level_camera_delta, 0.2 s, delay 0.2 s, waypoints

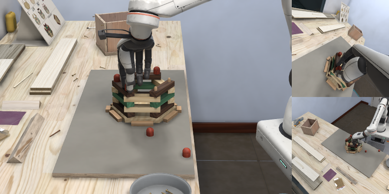R -60 592 1397, -1 100 0, -21 0 98, 13, tips 21 49 176, 30 86 178, 5 82 177, -18 80 173, -40 83 155. Base. Camera 736, 0 42 91, 100 1 0

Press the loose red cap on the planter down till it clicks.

R500502500500501499499t501499500i500501500m500501500r500500500l500500500 B500500500
